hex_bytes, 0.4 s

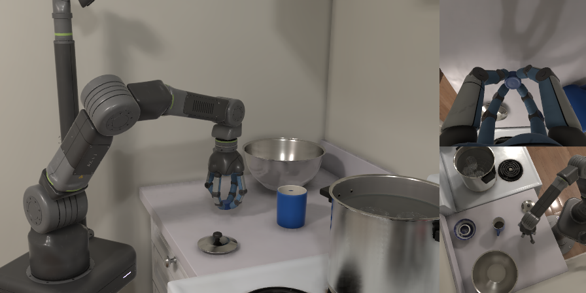R 19 555 1405, 0 100 0, 87 0 -50, 26, tips 0 -20 146, 21 -1 146, 0 21 146, -21 1 146. Camera 603, 0 27 96, 100 0 0

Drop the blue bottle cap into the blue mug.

907AFD55D800800800ECD8008008007FF8137F980080080080F7F87F3
